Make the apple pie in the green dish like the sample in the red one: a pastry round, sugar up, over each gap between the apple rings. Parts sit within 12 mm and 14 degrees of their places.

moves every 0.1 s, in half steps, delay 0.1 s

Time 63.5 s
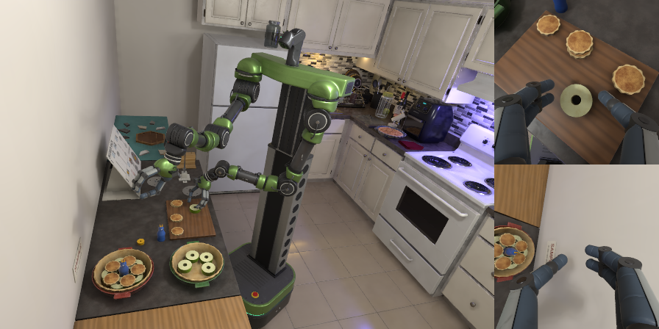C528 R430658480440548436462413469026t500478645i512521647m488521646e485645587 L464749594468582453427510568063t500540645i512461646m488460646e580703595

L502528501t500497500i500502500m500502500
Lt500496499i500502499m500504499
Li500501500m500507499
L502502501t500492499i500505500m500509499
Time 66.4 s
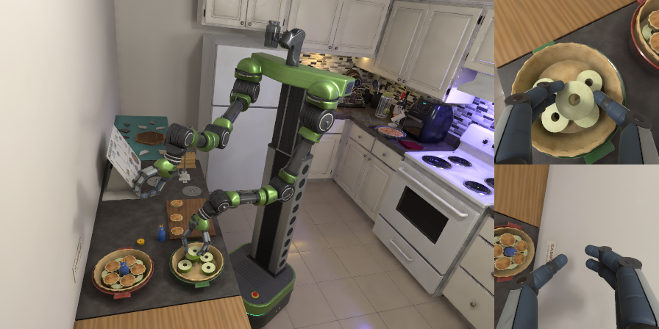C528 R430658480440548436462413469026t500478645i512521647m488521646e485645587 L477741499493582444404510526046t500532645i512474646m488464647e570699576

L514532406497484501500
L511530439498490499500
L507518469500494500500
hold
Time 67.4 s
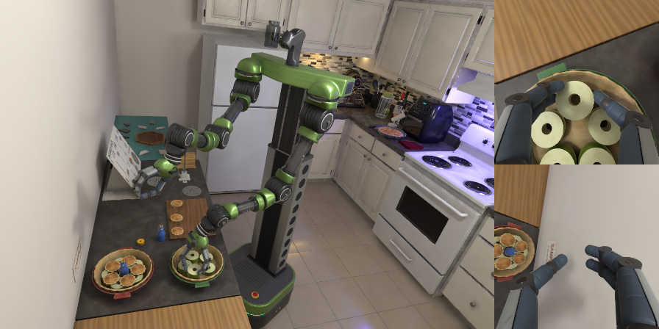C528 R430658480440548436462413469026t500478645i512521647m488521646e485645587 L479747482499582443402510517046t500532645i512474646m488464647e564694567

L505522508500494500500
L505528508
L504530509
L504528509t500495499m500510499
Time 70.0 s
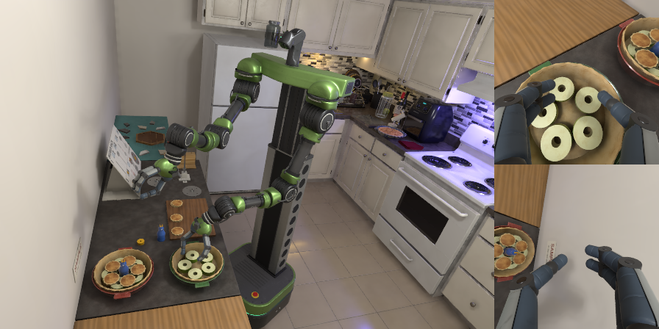C528 R430658480440548436462413469026t500478645i512521647m488521646e485645587 L474737498473571435410504542063t500541645i512461646m488460646e575701578

R501498503 L465494593477542514500
L465502593479542515500
L464506592479542515500
L465512591479542515500
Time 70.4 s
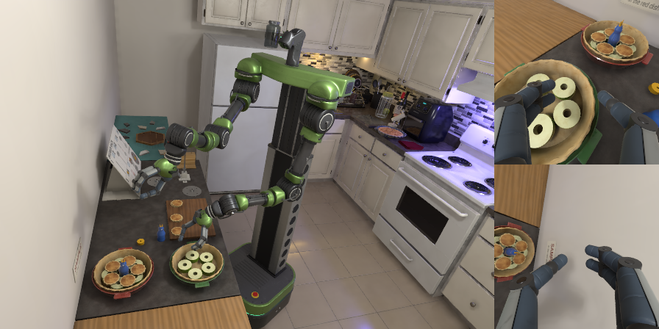C528 R430658480440548436462413469026t500478645i512521647m488521646e485645587 L467737513452560436422504562063t500541645i512461646m488460646e582703584

L465516591479544515500
L465520591479544515500
L465520591478544517500
L466524589478542517500
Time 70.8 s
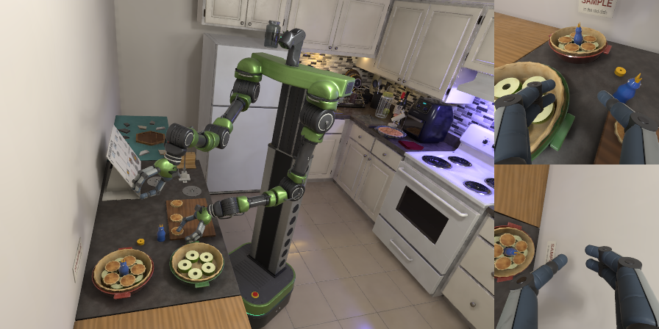C528 R430658480440548436462413469026t500478645i512521647m488521646e485645587 L462739526434549443437506577063t500541645i512461646m488460646e584703587

L466526589479542515500
L465528586477542514500
L465528582477542514500
L470526570481536512500
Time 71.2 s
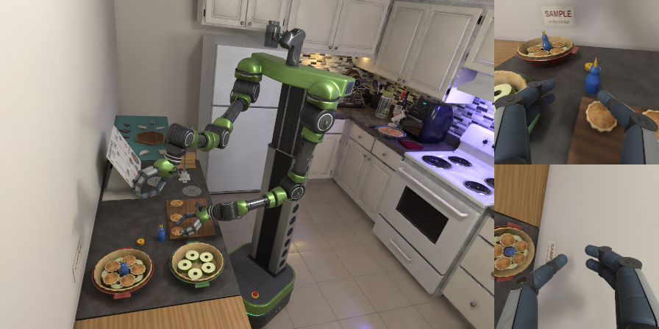C528 R430658480440548436462413469026t500478645i512521647m488521646e485645587 L455744541418536455456511589063t500541645i512461646m488460646e585703588

L478522557487530511500
L486512536491518507500
hold
L499500506
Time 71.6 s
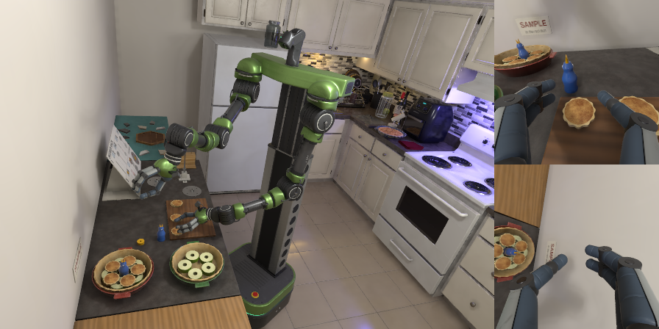C528 R430658480440548436462413469026t500478645i512521647m488521646e485645587 L451747550410528466469516594063t500541645i512461646m488460646e582703587

hold
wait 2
L502520501
L502538501t500496500i500504500m500504500
L502548501t500492500i500507500m500507500
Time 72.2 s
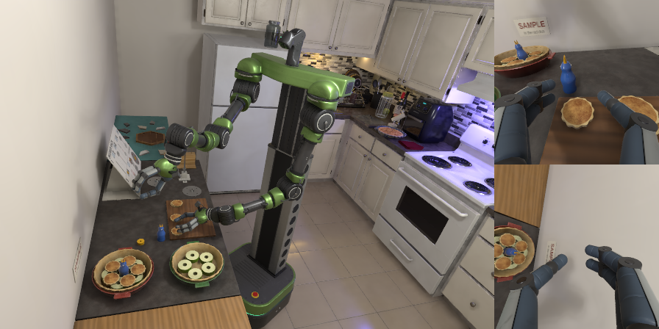C528 R430658480440548436462413469026t500478645i512521647m488521646e485645587 L451748550410528466470517594063t500541645i512461646m488460646e582703586

L501544503t500497500i500502500m500502500
L501530503t500498500i500502500m500502500
Lt500495500i500505500m500505500
Lt500500501i500505500m500501500
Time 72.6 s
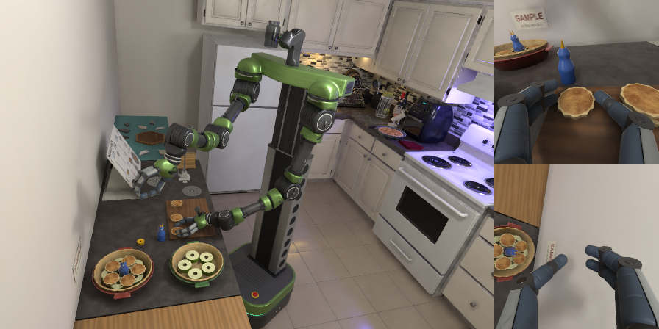C528 R430658480440548436462413469026t500478645i512521647m488521646e485645587 L451755550410527466470517594054t500536645i512465646m488464646e579702585

Lt500501500i500505500
Lt500498500i500501500m500502500
Lm500503500
Lt500497500m500504500
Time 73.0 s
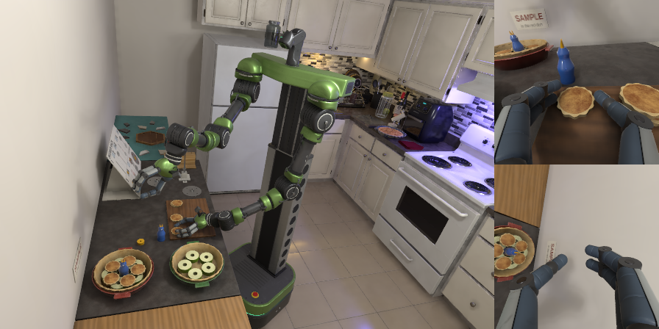C528 R430658480440548436462413469026t500478645i512521647m488521646e485644587 L451755550410527466470516594051t500535645i512469647m488464647e579702585

hold
L503500499i500501500
L503492499t500497500
L506478494499496497500
L510464487499486497500
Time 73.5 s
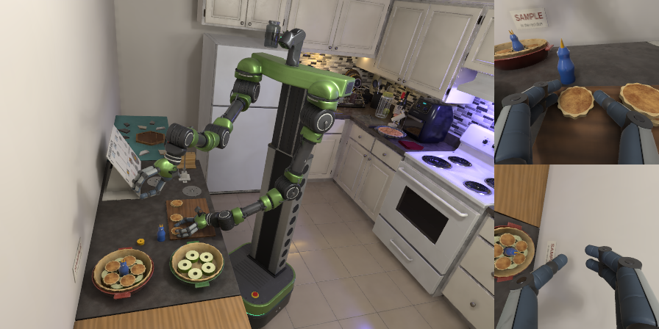C528 R430658480440548436462413469026t500478645i512521647m488521646e485645587 L451754549410528466469516594049t500534646i512470647m488465647e580702585

L518454474501476498500
L530448457501464498500
L540452440503456499500t500497499m500504499
L545458429503452499500
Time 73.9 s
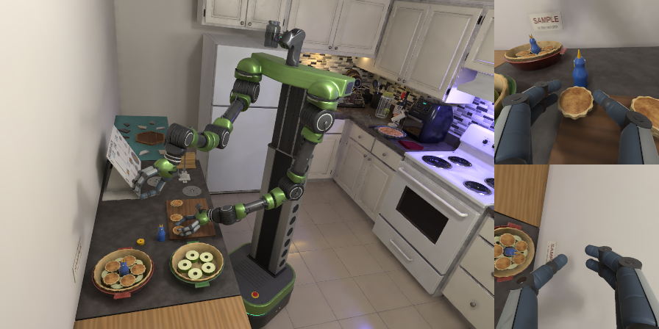C528 R430658480440548436462413469026t500478645i512521647m488521646e485645587 L455748544416529454457516589049t500533646i512470647m488465647e584703588

L548468424503452499500
L547476421503452499500
L548482419501452498500
L549486418501450498500
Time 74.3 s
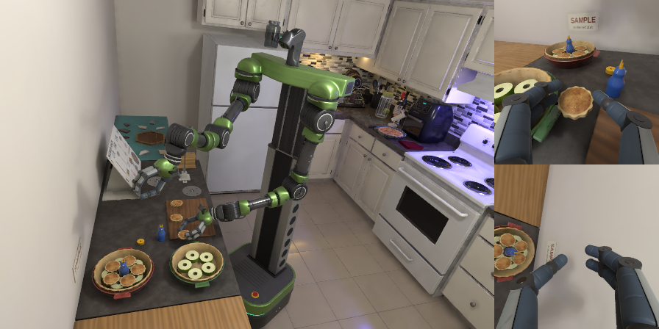C528 R430658480440548436462413469026t500478645i512521647m488521646e485645587 L463743531432531434435515574048t500533645i512470647m488465646e589704590

L551490419504450498500
L551494419504450498500
L549498418504452498500
L549500418503452499500
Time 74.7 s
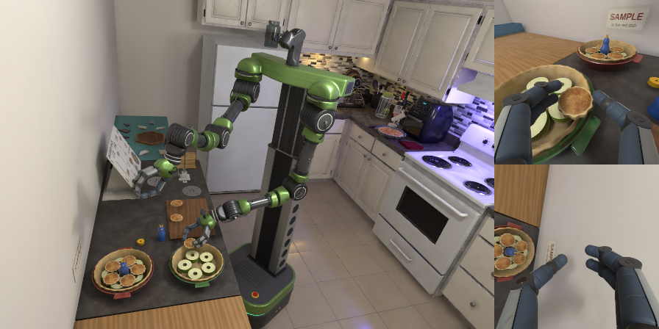C528 R430658480440548436462413469026t500478645i512521647m488521646e485645587 L472742514456534417415515551048t500532645i512470647m488465646e588704589

L549504418503452499500
L550506416503450499500
L548508415504450498500
L547508417504450498500
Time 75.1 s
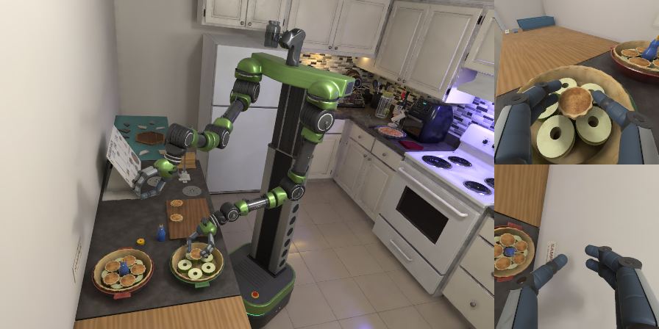C528 R430658480440548436462413469026t500478645i512521647m488521646e485645587 L480743502477536409406515530048t500532645i512470647m488465646e585703587

L545510424501454498500
L539510439501462498500
L526508460500474500500
L515502479
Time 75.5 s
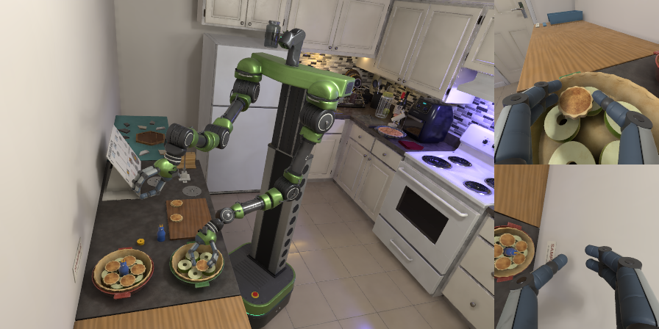C528 R430658480440548436462413469026t500478645i512521647m488521646e485645587 L487745489500537407401516506048t500532645i512470647m488465646e578702583

L507500492500494500500
hold
hold
hold
L501510503
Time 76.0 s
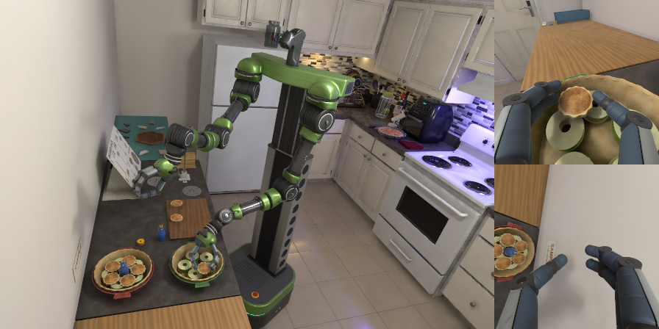C528 R430658480440548436462413469026t500478645i512521647m488521646e485645587 L488746487504537407401516502048t500532645i512470647m488465646e576701581

L501520503
L501526503
L501524503m500503500
Lt500499500m500501500
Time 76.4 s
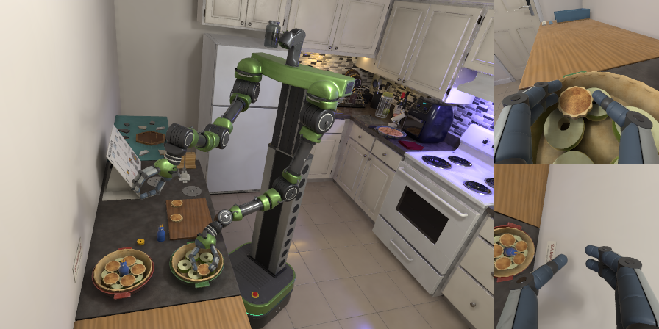C528 R430658480440548436462413469026t500478645i512521647m488521646e485645587 L488749487504537407401516502048t500532645i512470647m488465646e575701581

Lt500501500i500499500m500499500
Lt500502500i500497500m500498500
Lt500504500i500496500m500496500
Lt500504500i500495500m500496500
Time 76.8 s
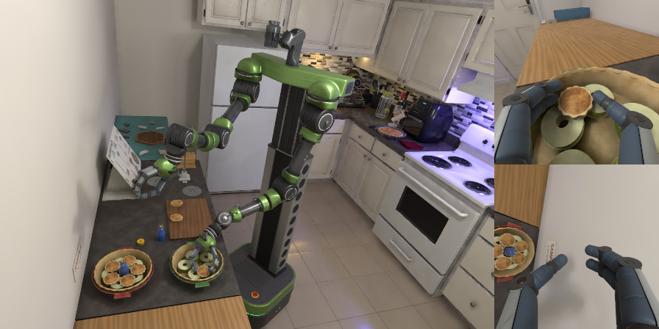C528 R430658480440548436462413469026t500478645i512521647m488521646e485645587 L488750487504537407401516502050t500534645i512469647m488464646e575701581

Lt500504500i500495500m500498500
Li500496500m500501500
Lm500501500
L501498503
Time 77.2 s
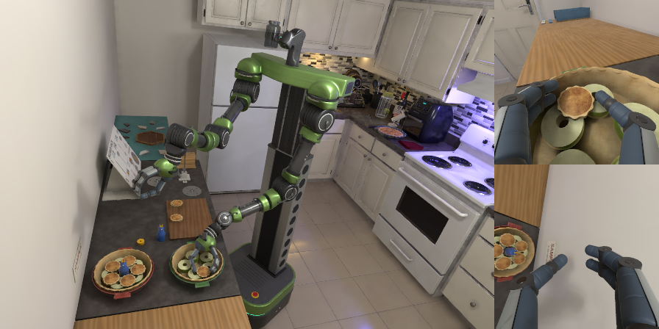C528 R430658480440548436462413469026t500478645i512521647m488521646e485645587 L488750487504537407401516502058t500537645i512464646m488462646e575701581

Lt500501501
Lt500502501
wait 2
L499480506501502498500t500504500i500497500m500499500
L494462515503504499500
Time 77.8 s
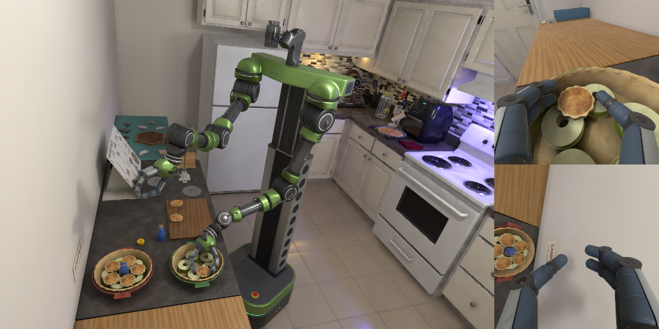C528 R430658480440548436462413469026t500478645i512521647m488521646e485645587 L488750488504537407401516502059t500538646i512463646m488462646e575701581

L479452543507512497500t500502500i500498500
L465454575509520496500m500499500
L451464601512528496500t500499500
L444474613515534495500
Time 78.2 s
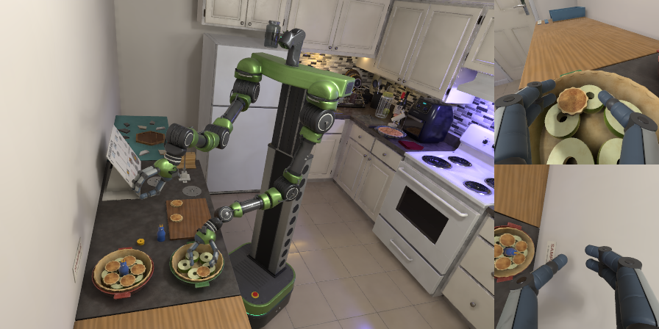C528 R430658480440548436462413469026t500478645i512521647m488521646e485645587 L484744495498541409402517510063t500541646i512461646m488461646e579702585

L441482618516536493500
L440488620516536493500
L439492622516534493500
L439496622515534495500
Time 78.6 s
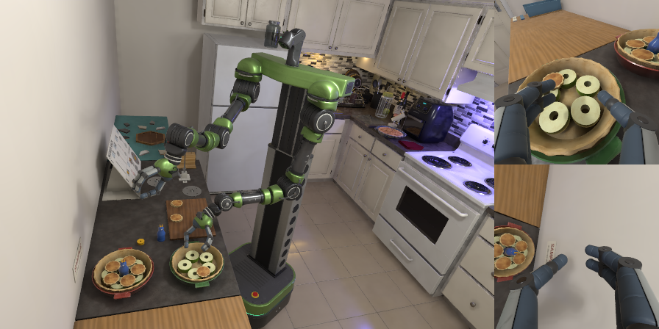C528 R430658480440548436462413469026t500478645i512521647m488521646e485645587 L476741512484548414406519528063t500541646i512461646m488461646e581703587

L439498622516534496500
L439502622517534494500
L440502620517534494500
L440504620516536493500
